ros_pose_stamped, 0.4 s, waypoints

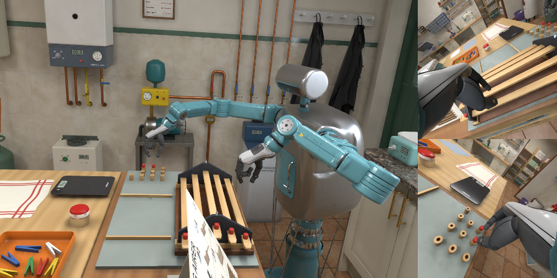R 705 -159 961, 2 18 -98, 100 -9 0, 11, tips 15 28 124, 16 65 125, 6 44 74. L 413 301 1047, 1 -17 -98, -100 -7 0, 12, tips 15 -28 125, 15 -66 126, 7 -44 74. Base. Camera 739 1298 1516, -18 -93 -31, -98 17 6
right_pose: {position: {x: 0.7051, y: -0.1590, z: 0.9613}, orientation: {x: -0.736, y: -0.671, z: -0.067, w: 0.059}}
right_gripper: {position: 0.0114}
right_thumb: {thumb_x: 0.0151, thumb_y: 0.0282, thumb_z: 0.1244}
right_index: {index_x: 0.0158, index_y: 0.0654, index_z: 0.1249}
right_middle: {middle_x: 0.0064, middle_y: 0.0438, middle_z: 0.0744}
left_pose: {position: {x: 0.4129, y: 0.3011, z: 1.0473}, orientation: {x: 0.727, y: -0.681, z: 0.063, w: 0.061}}
left_gripper: {position: 0.0124}
left_thumb: {thumb_x: 0.0147, thumb_y: -0.0275, thumb_z: 0.1247}
left_index: {index_x: 0.0152, index_y: -0.0661, index_z: 0.1260}
left_middle: {middle_x: 0.0067, middle_y: -0.0438, middle_z: 0.0740}
base: {forward: 0.0000, left: 0.0000, turn_left: 0.000}

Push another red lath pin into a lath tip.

right_pose: {position: {x: 0.7038, y: -0.1586, z: 0.9123}, orientation: {x: -0.733, y: -0.675, z: -0.066, w: 0.059}}
right_gripper: {position: 0.0121}
right_thumb: {thumb_x: 0.0153, thumb_y: 0.0288, thumb_z: 0.1244}
right_index: {index_x: 0.0157, index_y: 0.0652, index_z: 0.1248}
right_middle: {middle_x: 0.0063, middle_y: 0.0439, middle_z: 0.0745}
left_gripper: {position: 0.0129}
left_thumb: {thumb_x: 0.0148, thumb_y: -0.0273, thumb_z: 0.1248}
left_index: {index_x: 0.0147, index_y: -0.0668, index_z: 0.1260}
left_middle: {middle_x: 0.0067, middle_y: -0.0437, middle_z: 0.0741}
base: {forward: 0.0001, left: 0.0000, turn_left: 0.000}
